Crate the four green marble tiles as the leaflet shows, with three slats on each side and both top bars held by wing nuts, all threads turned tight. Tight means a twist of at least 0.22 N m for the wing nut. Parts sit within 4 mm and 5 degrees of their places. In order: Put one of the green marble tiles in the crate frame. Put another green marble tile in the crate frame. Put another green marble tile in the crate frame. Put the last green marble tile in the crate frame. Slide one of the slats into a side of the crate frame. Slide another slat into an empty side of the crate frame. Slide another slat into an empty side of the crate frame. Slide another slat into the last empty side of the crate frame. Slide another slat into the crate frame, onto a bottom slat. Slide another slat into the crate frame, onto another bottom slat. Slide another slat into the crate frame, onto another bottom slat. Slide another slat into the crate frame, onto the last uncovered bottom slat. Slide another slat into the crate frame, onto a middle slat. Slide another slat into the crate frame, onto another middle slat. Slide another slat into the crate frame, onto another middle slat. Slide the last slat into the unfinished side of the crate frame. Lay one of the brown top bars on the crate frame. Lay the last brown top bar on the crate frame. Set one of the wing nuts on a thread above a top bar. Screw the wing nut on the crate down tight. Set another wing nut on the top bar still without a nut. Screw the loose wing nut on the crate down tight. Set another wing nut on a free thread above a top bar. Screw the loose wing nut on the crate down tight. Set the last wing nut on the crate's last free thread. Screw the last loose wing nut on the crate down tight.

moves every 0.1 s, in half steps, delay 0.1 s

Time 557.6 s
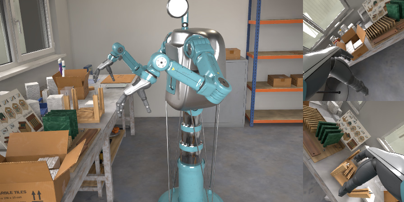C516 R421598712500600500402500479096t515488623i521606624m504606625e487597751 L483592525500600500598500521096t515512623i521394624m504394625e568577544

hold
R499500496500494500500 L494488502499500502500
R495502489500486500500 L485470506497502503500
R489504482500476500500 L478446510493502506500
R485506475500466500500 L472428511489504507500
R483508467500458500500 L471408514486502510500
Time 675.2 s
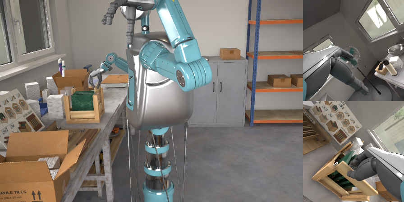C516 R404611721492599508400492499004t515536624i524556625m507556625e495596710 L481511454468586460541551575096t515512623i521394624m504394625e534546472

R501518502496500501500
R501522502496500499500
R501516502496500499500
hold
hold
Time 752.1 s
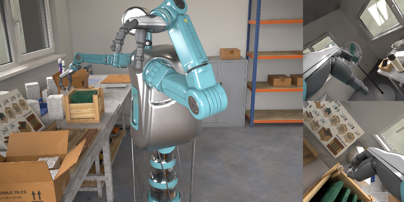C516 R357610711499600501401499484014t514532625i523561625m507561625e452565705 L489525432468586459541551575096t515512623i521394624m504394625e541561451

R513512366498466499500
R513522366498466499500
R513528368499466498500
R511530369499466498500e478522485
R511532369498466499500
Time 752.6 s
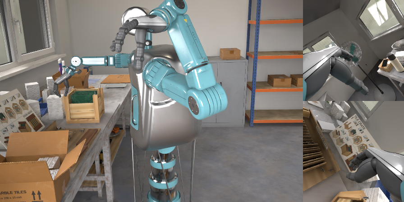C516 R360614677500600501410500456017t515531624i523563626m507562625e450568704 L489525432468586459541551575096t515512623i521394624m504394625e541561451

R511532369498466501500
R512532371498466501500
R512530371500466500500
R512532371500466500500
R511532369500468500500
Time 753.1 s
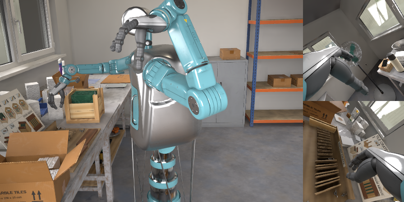C516 R364622643500600501428500431017t515531624i523563626m507562625e440579695 L489525432468586459541551575096t515512623i521394624m504394625e541561451

R512532371498468501500
R514532370495466503500
R514532372491466504500
R512532373487466507500e467536436
R512532373486466508500
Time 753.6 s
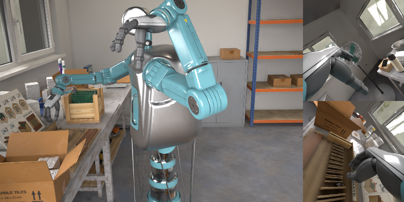C516 R367631609498600496452496412017t515531624i523563626m507562625e430590678 L489525432468586459541551575096t515512623i521394624m504394625e541561451

R512532373485468506500
R512532373483468505500
R513532375483468505500
R510532380485468504500
R510532394486472504500
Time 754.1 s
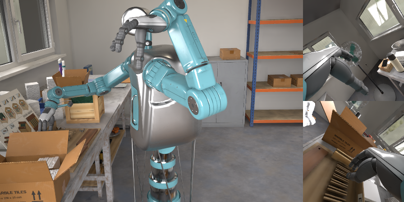C516 R370639575497598481480481404017t515531624i523563626m507562625e423599655 L489525432468586459541551575096t515512623i521394624m504394625e541561450

R508534413488478503500
R505538441492486502500
R503536464
R502524483
hold
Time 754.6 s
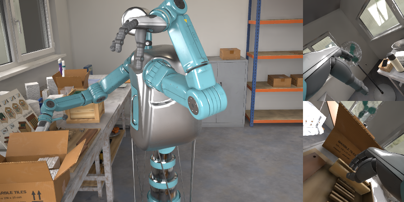C516 R371648557499597474495474404017t515531624i523563626m507562625e423602640 L489526432468586459541551575096t515512623i521394624m504394625e541561450

hold
hold
R501510502
R500520500
R502522499
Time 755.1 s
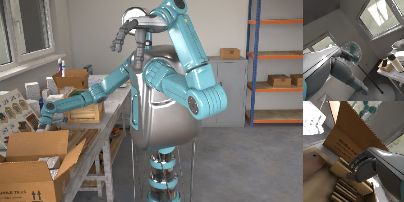C516 R372651557498597474494474404017t515531624i523563626m507562625e423602640 L489525432468586459541551575096t515512623i521394624m504394625e541561450

R500518500
R501514502
R501510502t500504500i500497500m500498501
Rt500506500i500495500m500496501
Ri500494500m500495500
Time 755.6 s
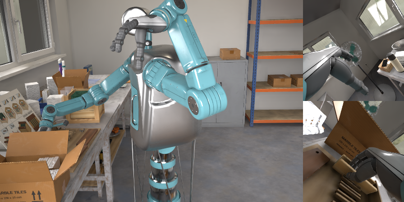C516 R372654557498597474494474404012t515534624i523561626m507561626e424603639 L489525432468586459541551575096t515512623i521394624m504394625e541561450

Rt500505500i500494500m500494500
Rt500505500i500494500m500494500
Rt500502499i500498499m500499499
Rt501508497i499497498m499498498
Rt502513495i499495497m499496497
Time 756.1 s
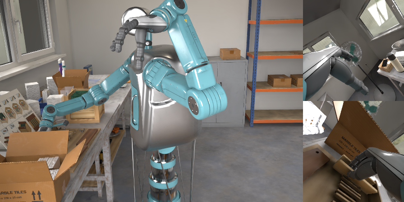C516 R372654558498597474494474404006t515536625i524556626m507557625e424603639 L489526432468586459541551575096t515512623i521394624m504394625e541561450

Rt502514495i499494498m499494497
R499494498504500499500i499493498
R499486498510500499500m500494497
R498478494522500498500
R498474494532500498500
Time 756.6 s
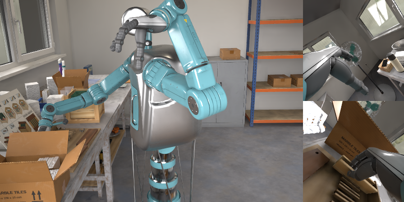C516 R372652557499598482494482402004t515537624i524556626m506557625e422601638 L489525432468586459541551575096t515512623i521394624m504394625e541561450

R499464498527500499500
R501456512516500500500e480466511
R505458542511498501500
R509462574509498502500
R512464600
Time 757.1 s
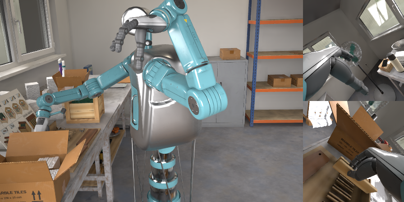C516 R373642566499600498495498400004t515537624i524556626m507557625e418593644 L489526432468586459541551575096t515512623i521394624m504394625e541561451

R514462616
R516462624498498501500
R516460626
R514460626498498501500
R514460626499498502500e542466599
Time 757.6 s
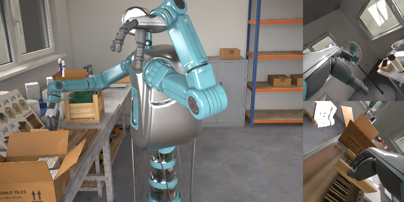C516 R376632597497600498496498400004t515537624i524556626m507557625e426590672 L489525432468586460541551575096t515512623i521394624m504394625e541561451

R514460626497498503500e547460593
R514460626
R514460626498498501500
R514460626498498501500
R514460626498498501500
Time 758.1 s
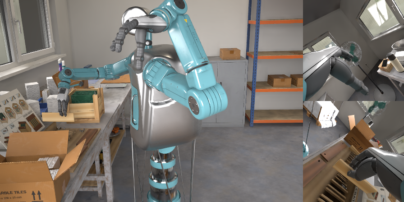C516 R380621630495600495497495400004t515537624i524556626m507557625e440579694 L489526432468586459541551575096t515512623i521394624m504394625e541561451

R514460626499498502500
R514460625499498502500
R514460625498498501500
R516460624498498501500
R516460626
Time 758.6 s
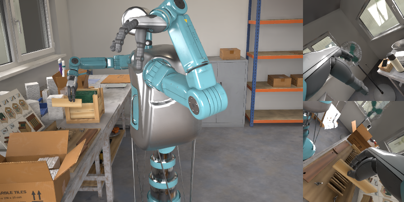C516 R384611662493600493499493400004t515537624i524556626m507557625e452566705 L489526432468586459541551575096t515512623i521394624m504394625e541561451

R514460626499498502500
R514462625
R514466625499498502500
R513472623
R512484610
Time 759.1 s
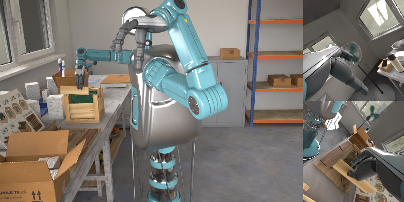C516 R388601695491599490501490400004t515537624i524556626m507557625e455561707 L489525432468586460541551575096t515512623i521394624m504394625e541561451

R511498590500498500500
R508516562
R503530536
R500524516
R499510504
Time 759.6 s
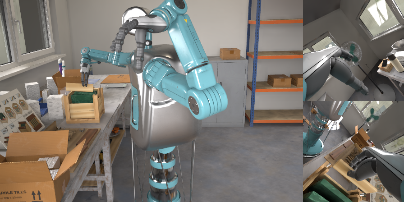C516 R390604710490599490502490401004t515537624i524556626m507557625e449565704 L489525432468586459541551575096t515512623i521394624m504394625e541561451

hold
hold
hold
R499510498501502496500
R501520498502504493500
